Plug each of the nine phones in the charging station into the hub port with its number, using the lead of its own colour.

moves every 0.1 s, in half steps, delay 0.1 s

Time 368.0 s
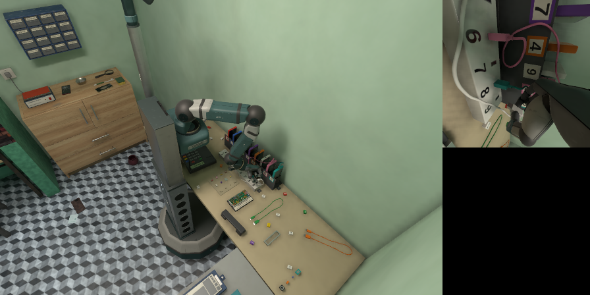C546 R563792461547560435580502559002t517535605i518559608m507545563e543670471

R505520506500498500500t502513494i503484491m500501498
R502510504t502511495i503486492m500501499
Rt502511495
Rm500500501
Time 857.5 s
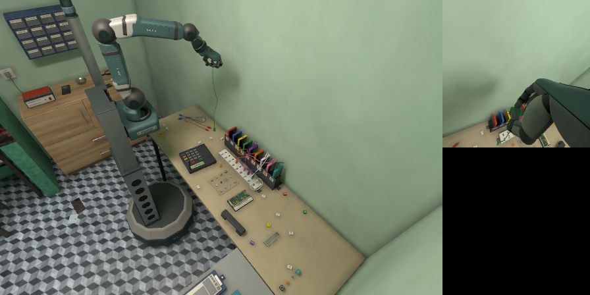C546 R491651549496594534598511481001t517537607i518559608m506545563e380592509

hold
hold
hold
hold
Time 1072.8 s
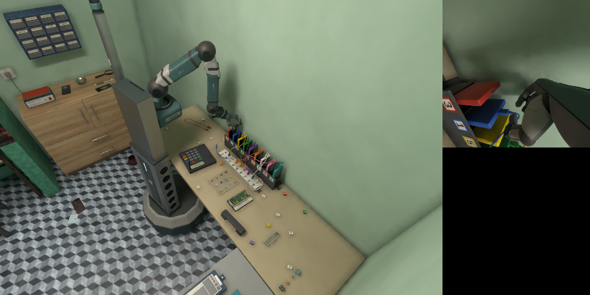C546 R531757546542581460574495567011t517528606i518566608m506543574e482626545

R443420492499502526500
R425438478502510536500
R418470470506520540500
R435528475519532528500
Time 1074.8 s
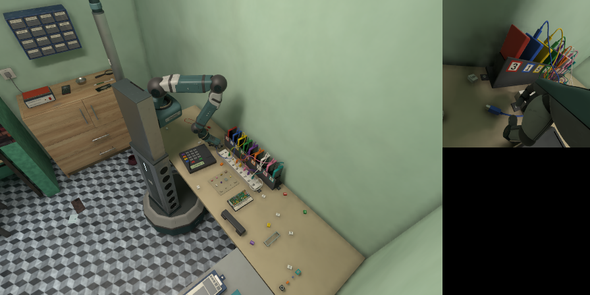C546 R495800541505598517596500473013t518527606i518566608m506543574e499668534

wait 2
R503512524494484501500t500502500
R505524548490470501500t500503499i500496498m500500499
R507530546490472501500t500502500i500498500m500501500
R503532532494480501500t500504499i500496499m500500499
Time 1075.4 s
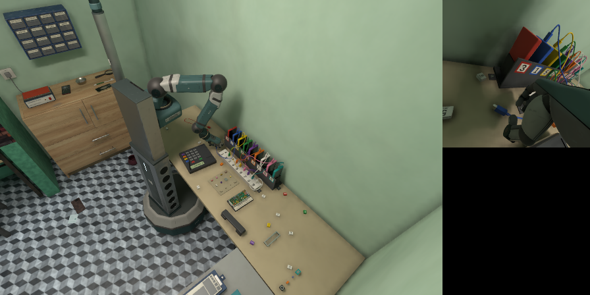C546 R495803545502599513599500484011t518528606i518566608m506543574e499669540

R502530518498490500500t500500501i500500501m500500501
R501526508500496500500t500503499i501496499m500500499
R500516502t500499500i500501500m500500501
Rt500499500
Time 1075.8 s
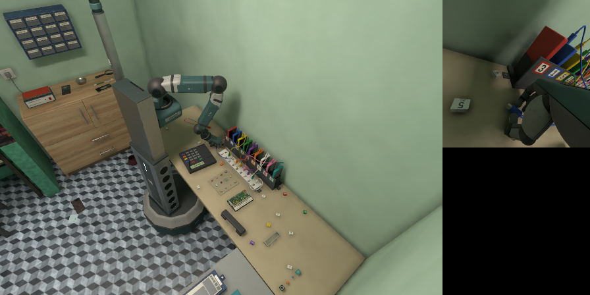C546 R496809550501599511600500493007t518531606i518563608m506543574e499675545

hold
hold
hold
Rt500504500i500496500
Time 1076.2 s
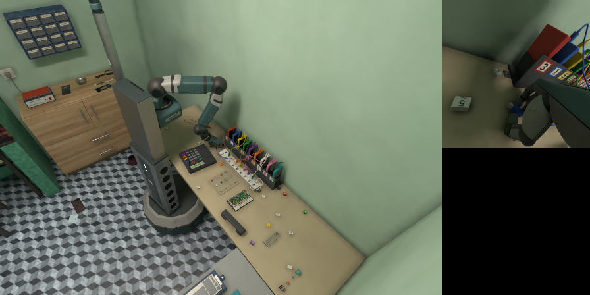C546 R496810550501599510600500493009t518530606i518564607m507543574e499676545

hold
Rt500504500i500495500
Ri501495500
Rt500502500i501495500
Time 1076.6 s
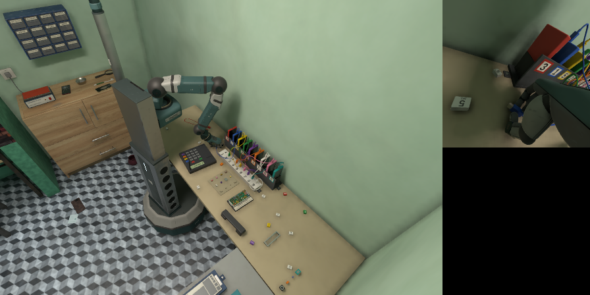C546 R496810550501599510600500493003t518533606i518560608m507543575e499676545

Rt500502500i501495500
Rt500497500i500498500
Rt500500499i500498499m500500499
Rt501504497i501497497m500500497
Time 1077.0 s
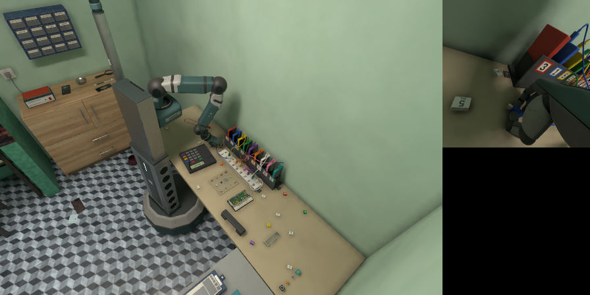C546 R496810550501599511600500493000t518534606i519556608m507543575e499676545

Rt501507497i501495497
Rm500500497
Rt501506498i501494497m500500497
Rm500500497
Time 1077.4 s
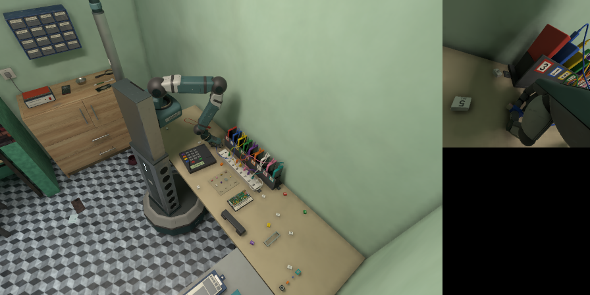C546 R496810550501599510600500493000t518535605i519555607m507543572e499676545

Rt500507498i501493497m500500497
R498500502m500500497
R493498509500496500500
R484494516498492500500m500500497
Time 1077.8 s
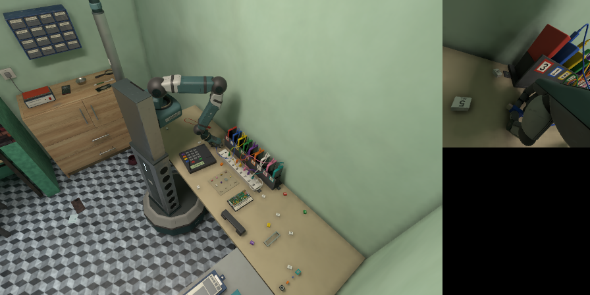C546 R496810550501599511600500494000t518536606i519555608m507544567e499676546

R478494522498488500500
R477498527498486500500m500500497
R475500527498486500500
R476500525498488500500
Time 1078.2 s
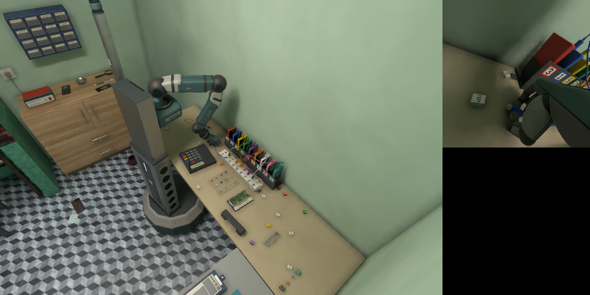C546 R492809554500600509600500501000t517536606i519555608m507544565e499676550

R476502521498488500500m500501499
R476502521498488500500
R478502520500488500500
R480500518500490500500
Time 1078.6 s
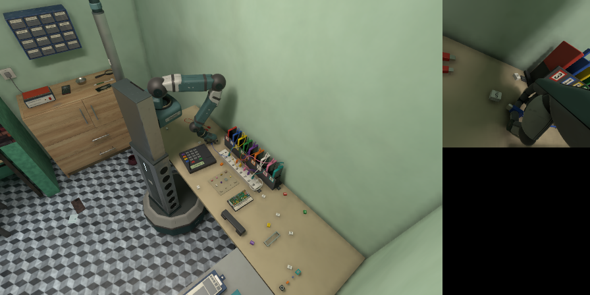C546 R486809559499600507599500512000t517536606i519555608m507544563e497679558

R487500509500494500500
hold
hold
hold
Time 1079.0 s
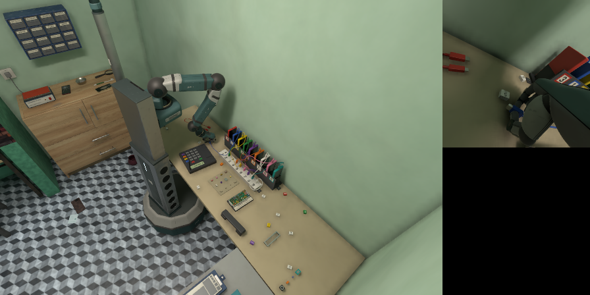C546 R484809561499600507599500516000t517536606i519555608m507544563e497679559

R502502502503498488500
R502502504505496473500
R502502502507496467500
R502502502508498465500
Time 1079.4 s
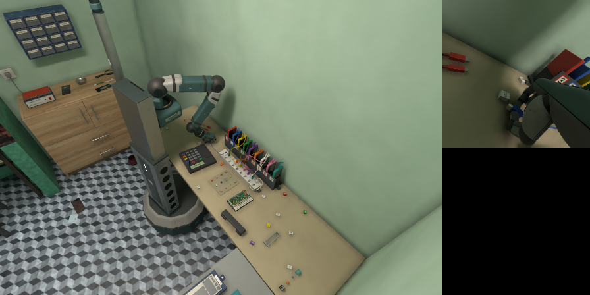C546 R484810561508599509598490517000t517536606i519555608m507544563e496684560

R502502502507498469500
R502502502505498475500
hold
R502508502501500494500
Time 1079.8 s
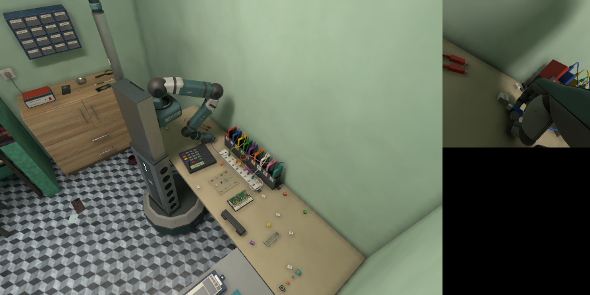C546 R485809562530595513593468517000t517536606i519555608m507544563e495697560

hold
hold
R500500500500500500500
hold
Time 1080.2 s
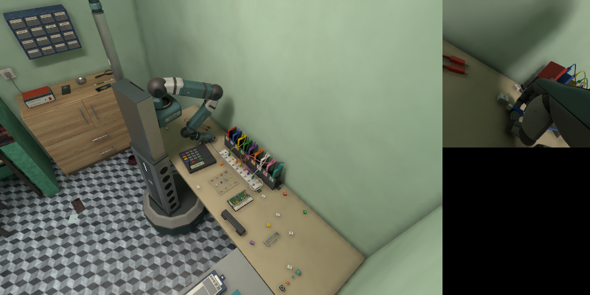C546 R485809562531594514593467517000t517536606i519556608m507544563e494698560

hold
hold
Rt502505498
R502504500t501502499i501497498
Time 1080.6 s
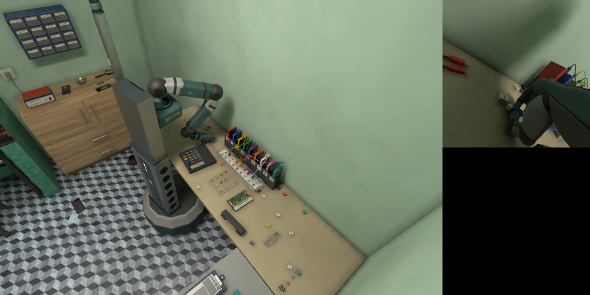C546 R485809562531594514593467517000t517536606i519556608m507544563e494697560

R504508502500500498500t500499500i500501500
R504508502t500497500i500503500
Rt500495501i499505500
Rt499489500i498513499m500499504
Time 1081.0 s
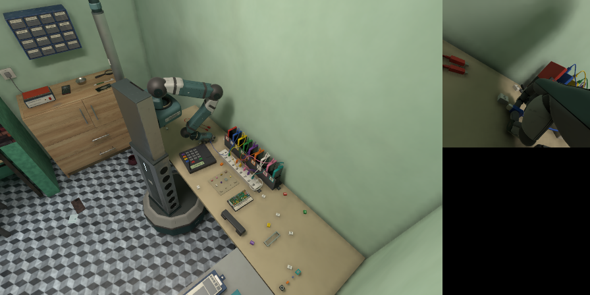C546 R485809562531594513593467518001t517535605i519558609m507544563e494697560

Rt499485502m500498507
Rt500484502i499507499m500498507
Rt500482503m500500506
R496516498t500481503m500501505
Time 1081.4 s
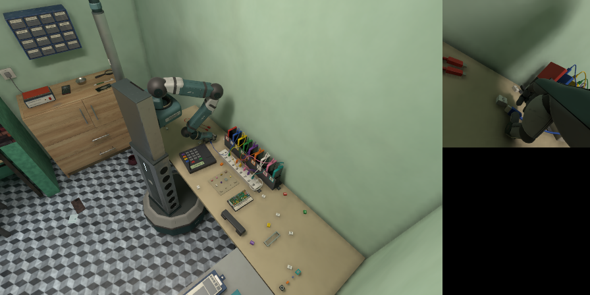C546 R486808562531594513593467518009t517532603i517569608m507542569e495696560

Rt500482502
Rt500484501
Rt500485501
Rt501486500
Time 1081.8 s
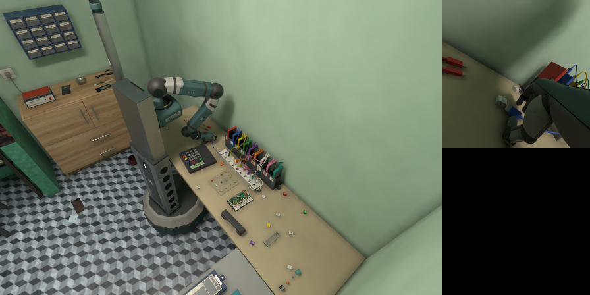C546 R486808562530595513593468518017t517524606i517569607m507543574e495695560

Rt501487500
Rt501488500
Rt501490499
Rt501492499
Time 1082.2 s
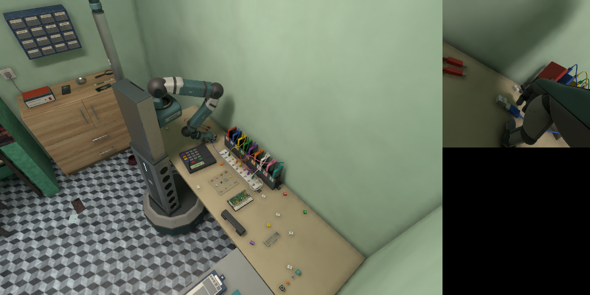C546 R486808562529595513593469518022t517519607i517569607m507543574e495695560

Rt502493498
Rt502495498
Rt502496498
Rt503497498
Rt503498497
Rt504498498
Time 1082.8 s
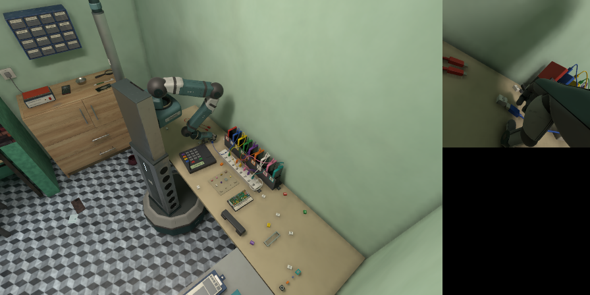C546 R486808562529595513593469518022t517519606i517569607m507543574e495695560

Rt504497499
hold
Rt505496500
hold
Rt505496500
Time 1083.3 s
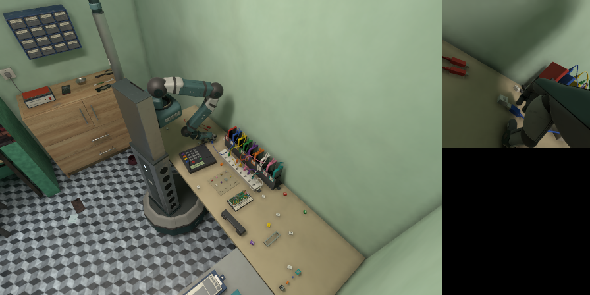C546 R485808563529595513593469519021t516520605i517569607m507543574e495695561

hold
hold
Rt505496500
Rt505496501
hold
hold
hold
Rt505497500
hold
hold
Rt505496500
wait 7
Rt505495500
hold
hold
hold
R497516494500502504500
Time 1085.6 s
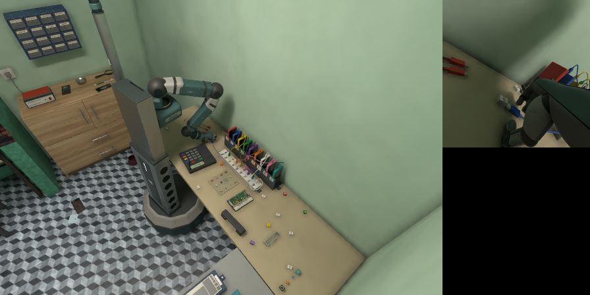C546 R486808562529595513593469519022t516519606i517569607m507543574e495695560

R493516493496504519500
R493514493498504516500
R495510494499502506500t502494500
R498508496496502519500
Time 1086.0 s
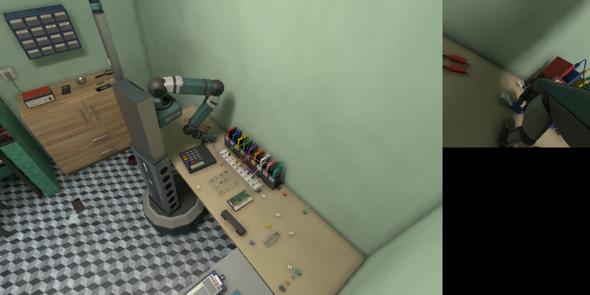C546 R484809562518598511596480518021t520520606i517569607m507543574e496690560

R498506496494504537500
R498504496493504531500t499500500
R496506496497502514500t498508500i499499503
Rt497509499
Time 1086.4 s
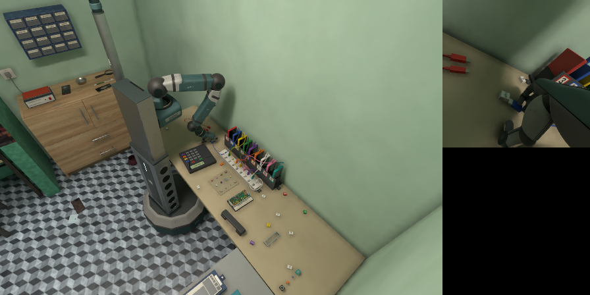C546 R484809561500600507599499516025t520516607i518568605m507543574e497680560

Ri499500504
R498508498i499501504
Rt499502500
Ri499502504
R498508498i499503504
R498504498
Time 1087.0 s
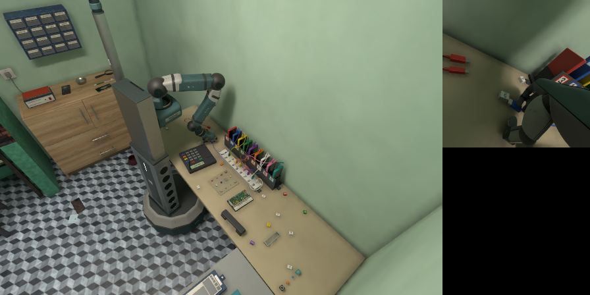C546 R484808561500600507599498516015t517525606i517567607m507543574e497679560

Ri499504504
hold
hold
R506504499500502504500t500501500i499500501
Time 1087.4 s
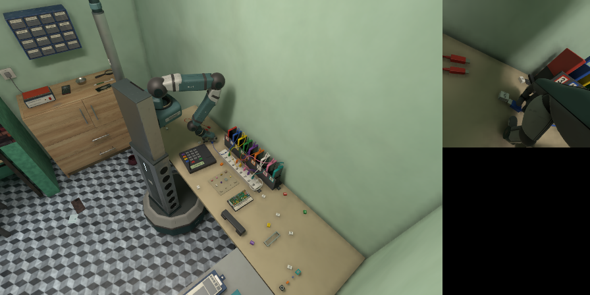C546 R483808561500600507599499516015t517526606i517567608m507543574e497679560

R512502501502506504500t500504499i500496499m500500499
R518502500502508504500t501507498i501493498m500500497
R518502500502506504500t501501500i500501500m500500501
R512500501502504502500t500499501
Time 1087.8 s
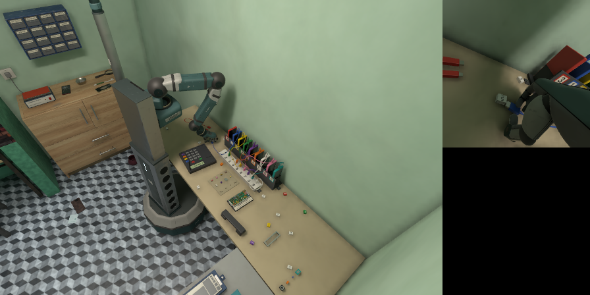C546 R486808561498600509599501512007t517530605i518562607m507543572e497677559

R506500499
R502500500500502502500
hold
R500500500500500500500
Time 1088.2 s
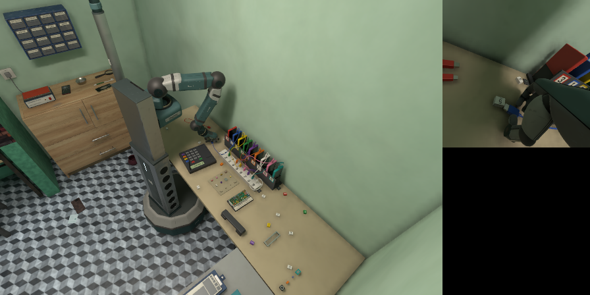C546 R487808562497599510599502510012t517528606i517566607m507543575e497676559

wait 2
R500508500502500498500
R500514502502500496500
R500512502
hold
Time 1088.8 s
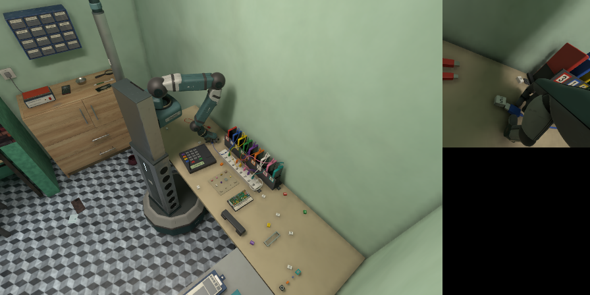C546 R487810562499599510599500510012t517528606i517566607m507543575e497679559

hold
Rt500502500i500499500
Rt501504499i501496499m500500499
Rt501510496i501490496m500500497
Rt502516493i503486493
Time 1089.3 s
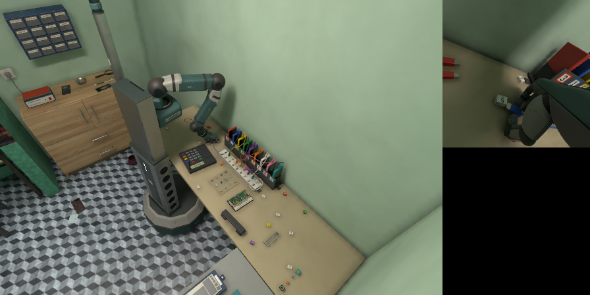C546 R487810562499599510599500510010t517530606i518565607m507543574e497679559

Ri502488494m500500497
Rt501509497i502492497m500500497
R500500498502502500500t500505498i500495498m500500497
R504500498510514501500t500503498i501496498m500500497
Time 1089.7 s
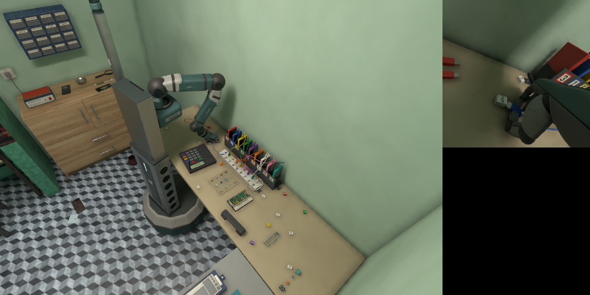C546 R487810562499599511599500510003t519534605i518562607m507543571e497679559

R508500495518528500500t499501499i500498499m500500497
R509502493524534499500t499499500i500499500m500500497
R507502493526536497500i499500500m500500497
R510502495528534495500t500498500i500501500m500501498
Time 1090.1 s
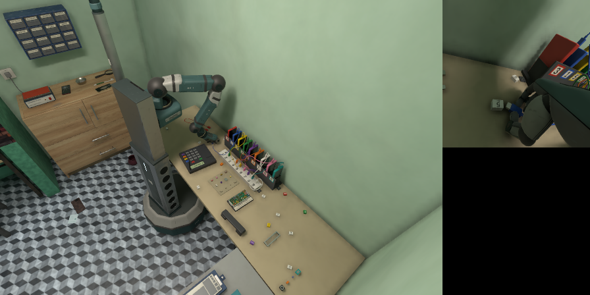C546 R489810561502597522600500493004t518534605i518562607m507544567e497681557

R512502495527534493500t500501500i500499500m500501501
R514502495527532491500m500500503
R514502497529530491500t500501501m500499504
R514502499529528489500m500499503
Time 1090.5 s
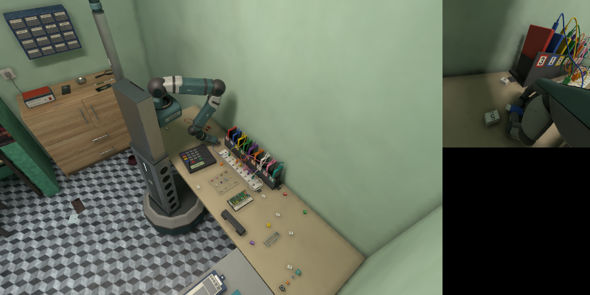C546 R491810561514590540595499468005t518533605i518562607m507544566e498687554

R514504499529526485500m500500503
R514504497527522485500i500500501
R512504497521516490500m500500502
R508502499512508495500
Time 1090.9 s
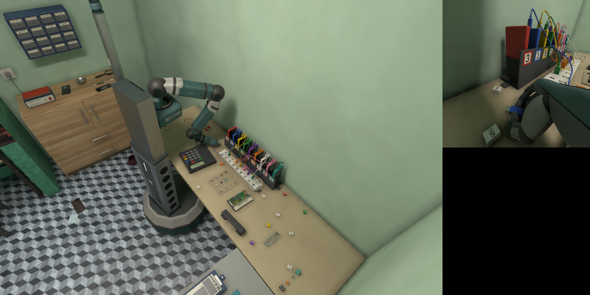C546 R495810561532578554587500450005t518533606i518562607m507544570e496695552

hold
Ri500501500m500500501
hold
Rt500503499i500498499
R500504500t501510495i502491496m500500499
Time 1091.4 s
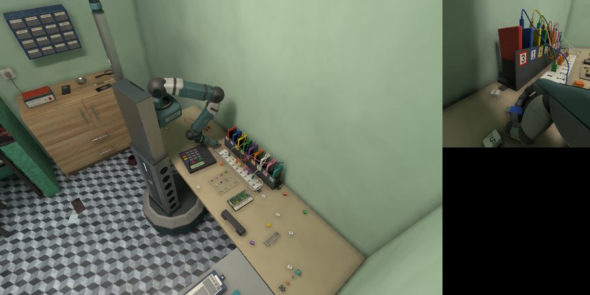C546 R496810561536574557584500446005t518533606i518562607m507543572e496697552

Rt502518490i503483491m500500497
Rt502524485i504479486
Rt502524485m500500497
Ri503478486m500500497
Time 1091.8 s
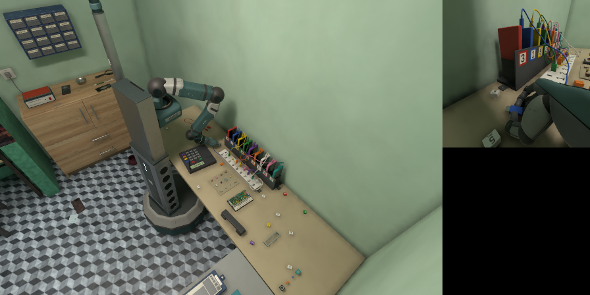C546 R496810561536574557584500446003t519534606i519561607m507543569e496697552

Rm500500497
R502494502m500500497
R502488502
R500484500i504478485m500501498
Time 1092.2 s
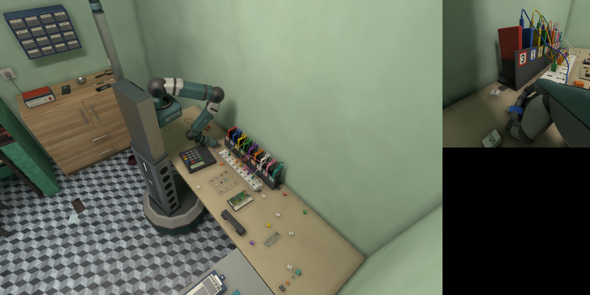C546 R496809561536574557584500446003t519534607i519561608m507543566e496696552

R498482500
hold
Rm500501498
R500500500
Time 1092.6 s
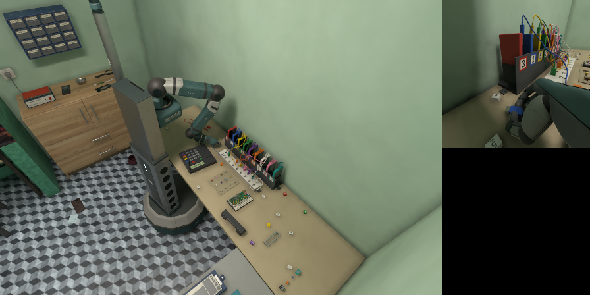C546 R496806561536574557585500447003t519534607i518561608m507544564e497694552

hold
R500496500
R500478500
R502458496496498498500
R505452485483492496500
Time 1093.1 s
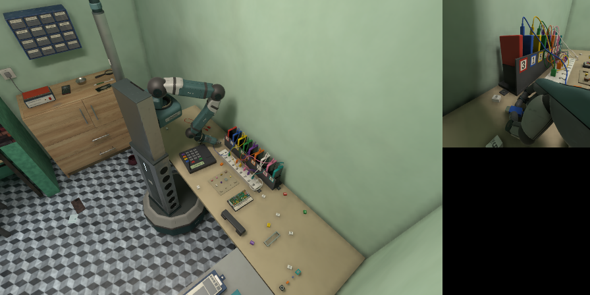C546 R496804561536574557585500447004t519534607i518561608m507545562e497692552

R505458473469486493500
R508464465459480490500
R508468461453476491500
R508468461449476493500
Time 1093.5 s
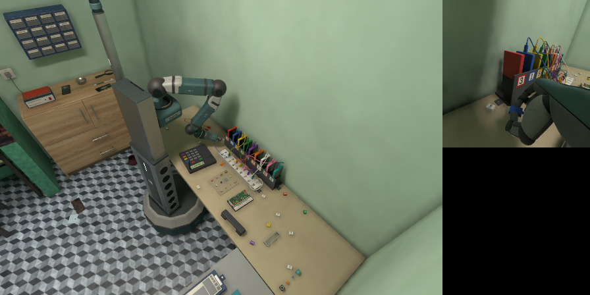C546 R497795556534583543589486457004t519534607i518561608m507545562e499682547

R510468459449476493500
R510470461449476493500
R510470461447474495500
R510468461447474495500
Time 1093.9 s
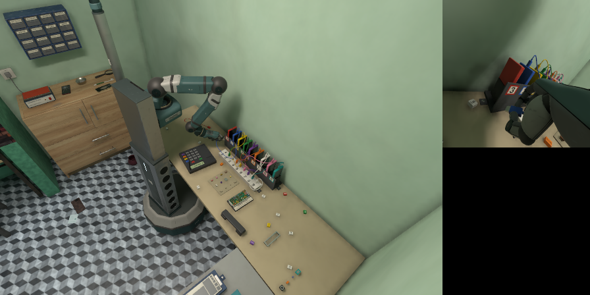C546 R499789546533593515594469483004t519534607i518561608m507545562e499673540

R508468461447474497500
R508470459447476497500
R510470461447476497500
R510470461448474499500
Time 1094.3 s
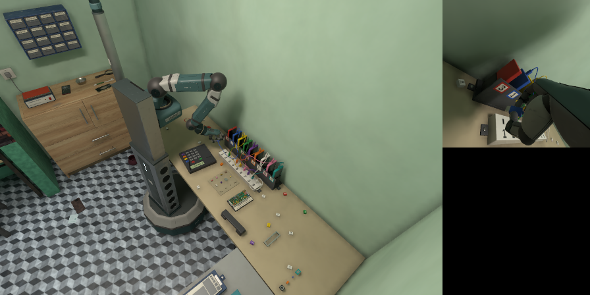C546 R501782536535592484593467514004t519534607i518561608m507545562e498664534

R510470461446474502500
R508470459446476502500
R510476463448476501500
R522506478454476503500
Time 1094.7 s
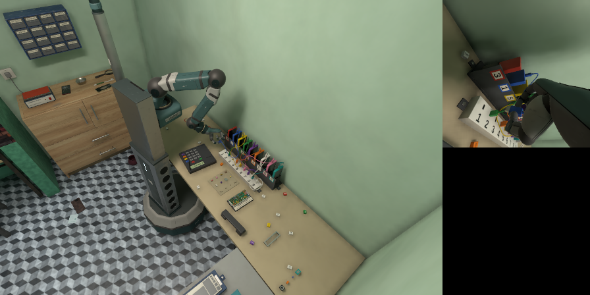C546 R503775526540580456588480543004t519534607i518561608m507545562e496657530

R532542497464478502500
R535562512480484500500
R530568519494490501500
R522560520500494500500
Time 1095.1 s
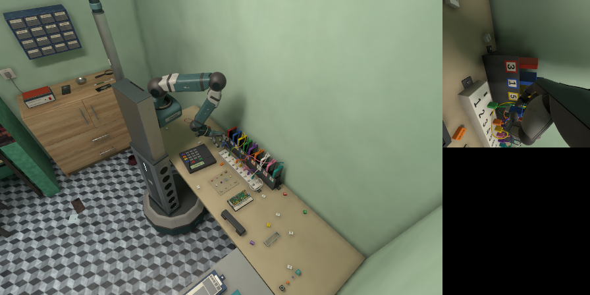C546 R510781524548567444579494560004t519534607i518561608m507545562e498663530

R516548516500496500500
R513538513500496500500
R509530509
R505520506
